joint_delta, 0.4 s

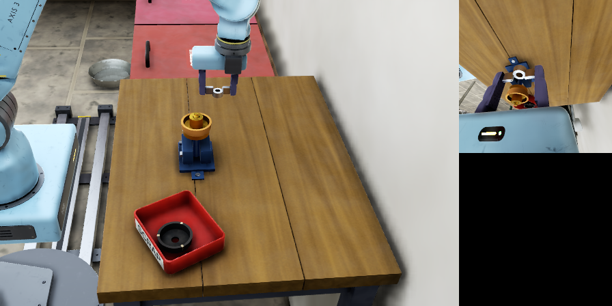R joints -3 22 1 99 -19 69 78, 544 36 109, -1 0 -100, 100 -5 -1, 51. Torso joints 385. Camera 431 -836 666, 10 76 -64, 99 -10 4

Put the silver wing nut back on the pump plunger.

R565437489539494529375490
